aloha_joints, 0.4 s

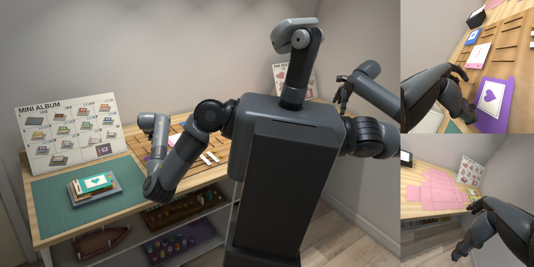R joints 27 79 -12 130 65 -82 50, 538 -282 339, 0 0 -100, 100 0 0, 96, tips 17 -13 122, 29 106 123, 6 107 125, -18 107 121. L joints -27 25 27 122 39 -68 -9, 366 513 68, 0 2 -100, -99 -12 0, 37, tips 17 -9 114, 27 -83 116, 6 -44 74, -13 -40 67. Torso joints 720. Base. Camera -700 115 847, 84 15 -52, 21 -97 7
[-0.471, 0.437, 0.469, 2.125, 0.687, -1.184, -0.149, 0.39, 0.017, -0.009, 0.114, 0.027, -0.083, 0.116, 0.006, -0.044, 0.074, -0.013, -0.040, 0.067, 0.471, 1.387, -0.209, 2.265, 1.126, -1.425, 0.868, 1.00, 0.017, -0.013, 0.122, 0.029, 0.106, 0.123, 0.006, 0.107, 0.125, -0.018, 0.107, 0.121, 0.720, 0.000, 0.000, 0.000]

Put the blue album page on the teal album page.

[-0.181, 0.396, 0.283, 1.952, 0.323, -1.229, 0.170, 0.39, 0.017, -0.009, 0.114, 0.027, -0.083, 0.116, 0.006, -0.044, 0.075, -0.013, -0.040, 0.067, 0.471, 1.387, -0.208, 2.265, 1.128, -1.425, 0.867, 1.00, 0.017, -0.013, 0.122, 0.029, 0.106, 0.124, 0.006, 0.107, 0.125, -0.018, 0.107, 0.121, 0.719, 0.000, 0.000, 0.000]
